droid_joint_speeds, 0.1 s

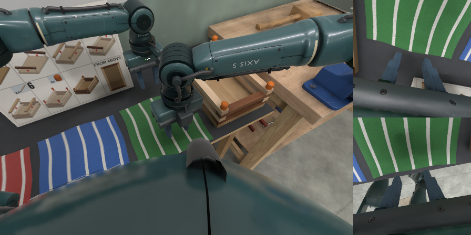R joints 94 8 -103 105 -89 77 60, 349 37 105, 0 0 -100, 58 -82 0, 41. L joints 87 32 -96 84 88 -83 -92, 521 151 105, 0 0 -100, -58 82 0, 40. Torso joints 391. Base. Head 7 55. Camera 102 9 509, 58 7 -81, 12 -99 0

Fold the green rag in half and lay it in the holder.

[-0.27, -0.05, -0.26, -0.09, -0.32, -0.23, 0.04, 0.63, -0.21, -0.12, -0.23, -0.18, -0.11, 0.36, -0.02, 0.64, -0.005, 0.000, 0.000, 0.00, 0.00, 0.00]
